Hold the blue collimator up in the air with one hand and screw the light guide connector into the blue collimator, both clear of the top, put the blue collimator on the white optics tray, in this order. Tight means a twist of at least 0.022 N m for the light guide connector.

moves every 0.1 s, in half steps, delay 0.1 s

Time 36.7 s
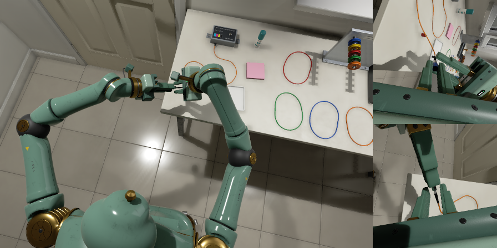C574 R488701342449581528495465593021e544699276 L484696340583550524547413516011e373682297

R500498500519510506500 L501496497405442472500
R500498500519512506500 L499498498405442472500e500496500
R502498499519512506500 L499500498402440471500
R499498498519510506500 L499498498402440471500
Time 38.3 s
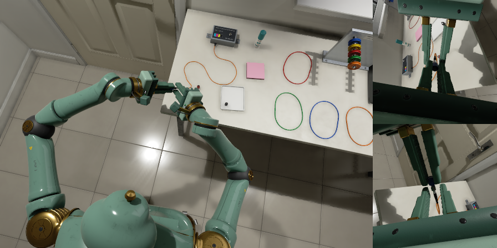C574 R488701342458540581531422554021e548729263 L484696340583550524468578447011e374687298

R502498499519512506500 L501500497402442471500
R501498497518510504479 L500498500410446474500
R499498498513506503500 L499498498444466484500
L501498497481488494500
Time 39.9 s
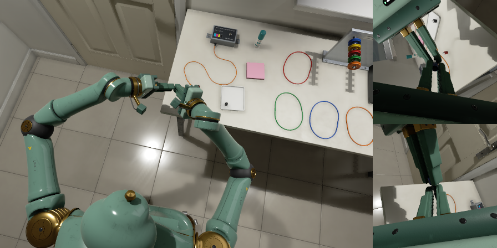C574 R488701342454551573524429566008e550723266 L484696340583550524446583515011e374686297

R497498499481488494500 L501498497596560529500
R497498499482488496500 L501500497596560529500
R497498499484490495500e489472514 L501500497598560529500
R497498499483490493500 L501500497598560529500
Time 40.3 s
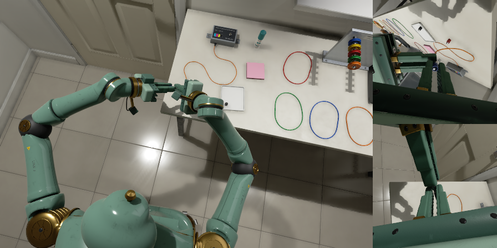C574 R488701342450563560515438577008e550715269 L484696340583550524456533583011e373684297

R496498497481488494500 L499498498596560529500
R498498496481488494500 L501500497596560529500
R499500498481488494500 L502500499598560529500
R496498497481488494500 L499500498598560529500
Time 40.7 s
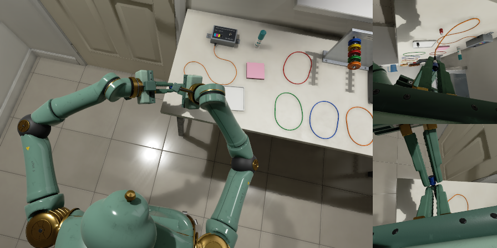C574 R488701342448572546506450586008e548708272 L484696340583550524498459591011e373683297

R496498497481490494500 L499498498598560529500
R498498496481490494500 L502498499598560529500
R499500498481488494500 L502498499598558529500
R497500499481488494500 L500498500598558529500
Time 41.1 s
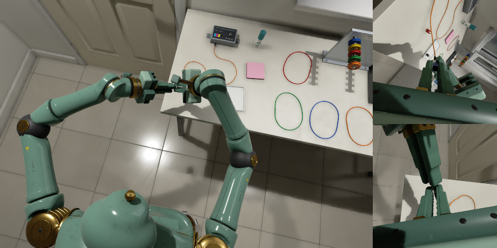C574 R488701342448580530496463593008e545700275 L484696340583550524542415531011e373683297

R496498497483490493500 L500498500597558527500
R496498497484490495513 L502498499591556525500
R496500497489494497500 L502498499556534516500
R499500498 L501498497520512508500
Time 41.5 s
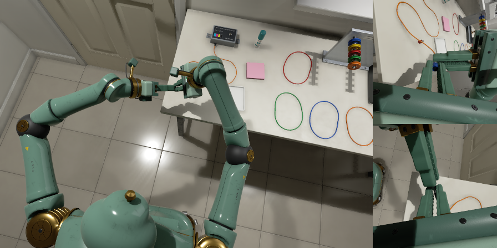C574 R487701341450585514487476596019e540692278 L484696340584549524554433450011e373683297

hold
L499498498
hold
hold
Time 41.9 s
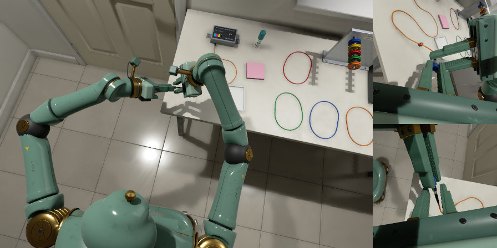C574 R487701341450586512486478596021e539691278 L484696340583550524553439441011e373682297

hold
R500498500508504503500 L501498497458474488500e500494500
R500498500516510505500 L499498498417450475500
R502498499519512506500 L501498497405442472500
R500498500519512506500 L499498498402442471500
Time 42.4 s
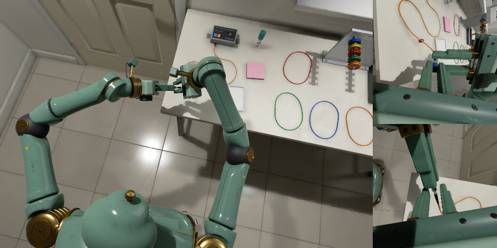C574 R487701342449584519490472595021e541694277 L484696340583550524555421473011e373682297

R499498498519510506500 L499500498404442471500
R500498500519510506500 L500500500404440471500
R500498500519512506500 L502498499403440473500
R499498498520512508500 L501498497402440471500e503498501
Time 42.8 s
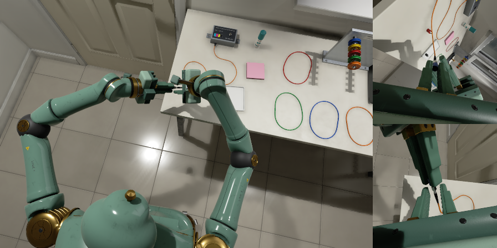C574 R487701342448578535499458591021e546702274 L484696340583550524530422555011e373683297

R501498497519510506500 L499498498402440471500
R499498498519510506500 L497498499402440471500
R500498500519512506500 L499498498404442471500
R502500499519512506500e502540486 L501500497402442471500
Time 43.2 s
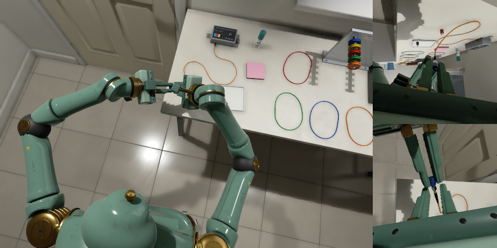C574 R487701342449569551509446584021e549709271 L484696340583550524483481597011e373683297

R500498500519512506500 L501498497403442473500
R499498498521512505500 L499498498403440473500
R499498498521510505500 L499498498402440471500
R499498498519510506500 L499498498402440471500e500502500
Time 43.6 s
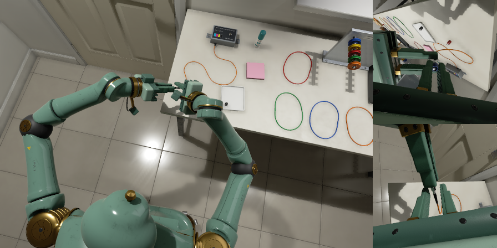C574 R488701342452557566520433572021e550720267 L484696340583550524446561558011e374685297

R500498500519512506500 L500498500403440473500
R500498500519512506500 L499498498403440473500
R499498498519512506500 L501500497405442472500
R499498498519512506500 L500500500402440471500
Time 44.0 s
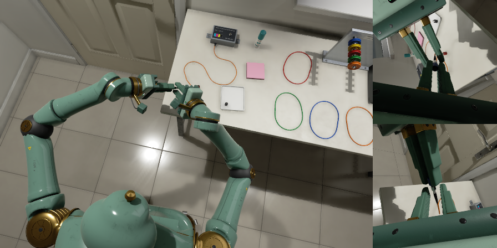C574 R488701342455547576527426561021e549725265 L484696340583550524451586487011e374686297

R502498499521512505500 L499498498402440471500
R502498499521512505500 L501498497402440471500e500506500
R500498500519510506500 L501498497404442471500
R499498498518510504479 L499498498410446474500
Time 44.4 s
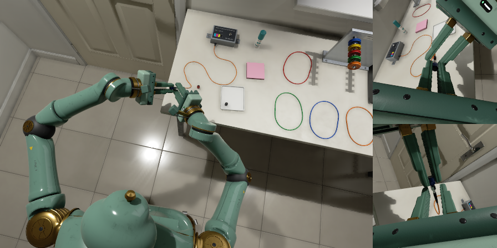C574 R488700342461533586535419547021e547733261 L484696340583550524491555417011e374688298

R499500498511508503500 L499498498443466484500
L501498497479488495500
R502498499 L502498499
R500498500499498498500 L501498497507504501500
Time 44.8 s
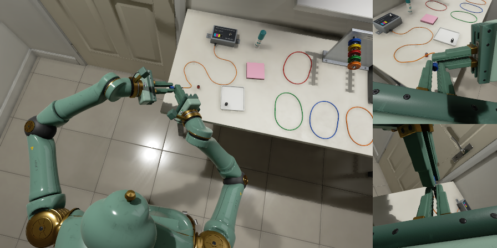C574 R488700342465525590540417538008e545737258 L484696340583550524519514403011e375689298

R499498498492494497500 L499498498541524510500
R499500498485492497500 L499500498576548522500
R499500498482490496500 L499500498593558529500
R499500498481488494500 L499498498598558529500
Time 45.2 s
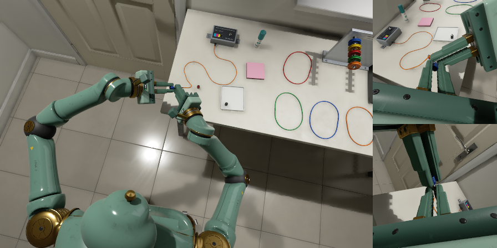C574 R488700342462531587537418545008e547734260 L484696340584550524500543410011e374689298

R499498498481488494500 L499498498598558529500
R497498499481488494500 L499498498596560529500
R497498499481488494500 L499498498596560529500
R499498498483488493500 L501498497596560529500e496484497
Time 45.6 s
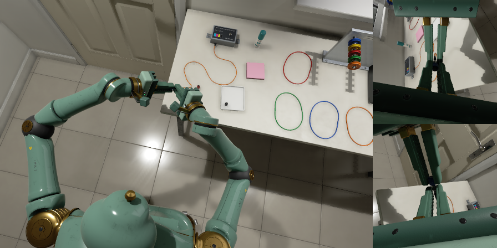C574 R488701342455546576528426561008e550724265 L484696340583550524453587482011e374686297

R499498498483490493500 L501498497598560529500
R499498498481490494500e496470518 L501498497598560529500
R497500499481488494500 L499500498596560529500
R497498499481488494500 L499500498596560529500
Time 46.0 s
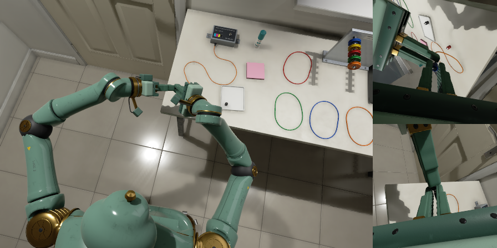C574 R488701342452557567520433572008e550719267 L484696340583550524446565554011e373685297

R499498498483490493500 L501498497596560529500
R499498498484490495500 L501498497596560529500
R499498498482488496500 L501500497598560529500
R499498498481488494500 L501500497598560529500
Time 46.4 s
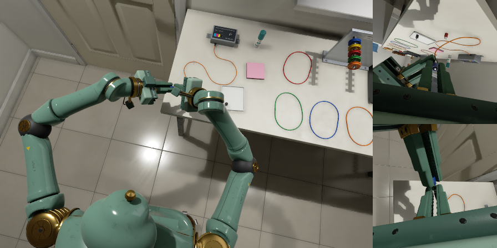C574 R487701342449567553511443582008e549712271 L484696340583550524475495597011e373683297

R499498498481490494500 L499500498598560529500
R499498498481490494500 L499498498596560529500
R499498498481488494500 L499500498596560529500
R499498498483490493500 L501498497595560528500
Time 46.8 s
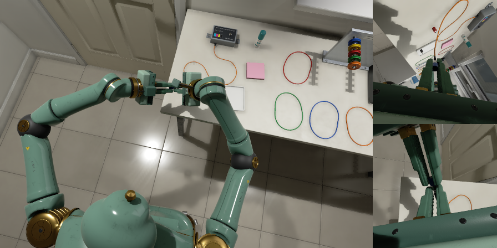C574 R487701342448577538501456590008e546704274 L484696340583550524522430567011e373683297

R499498498483490493500 L501498497596560529500e499490498
R499498498481490494500 L501498497596558529500
R499498498481490494500 L501498497595560528500
R499500498484490495513 L499500498590556526500
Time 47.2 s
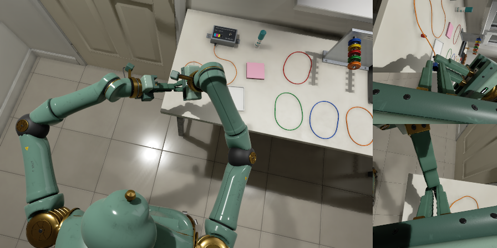C574 R487701342449583522491470595008e542695277 L484696340583550525554416489011e373681297

R497500499489494497500 L500498500557536516500
R499498498497498499500 L502498499
L501498497503502501500
hold
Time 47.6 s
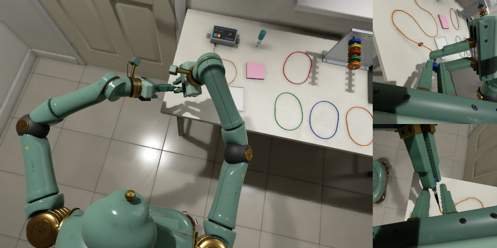C574 R487701341450586512486478596021e539691278 L484696340584550524553438442011e373682297

hold
hold
hold
R499498498508506503500 L499498498461474489500
R499498498516510505500 L499498498418450477500
